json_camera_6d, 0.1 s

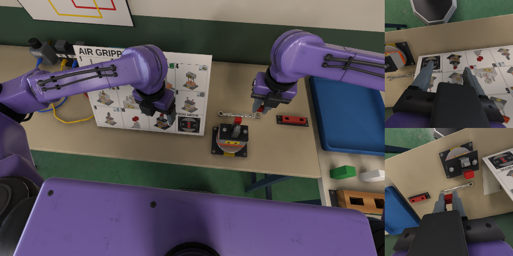R 201 -61 556, 0 40 92, -98 -20 8, 18. L -98 -39 572, 0 41 91, -92 -36 16, 70. Base. Head 6 66. Camera 679, 0 -41 -91
{"right": {"position": [0.201, -0.061, 0.556], "rotation": [-0.212, 0.896, -0.390, -0.977, -0.195, 0.083], "gripper": 0.018}, "left": {"position": [-0.098, -0.039, 0.572], "rotation": [-0.397, 0.837, -0.378, -0.918, -0.363, 0.160], "gripper": 0.070}, "base": [0.000, 0.000, 0.000], "head": [0.102, 1.150]}

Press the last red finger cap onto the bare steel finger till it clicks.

{"right": {"position": [0.150, -0.031, 0.524], "rotation": [-0.139, 0.904, -0.404, -0.990, -0.128, 0.055], "gripper": 0.000}, "left": {"position": [-0.098, -0.039, 0.572], "rotation": [-0.397, 0.837, -0.377, -0.918, -0.363, 0.160], "gripper": 0.070}, "base": [0.000, 0.000, 0.000], "head": [0.102, 1.149]}
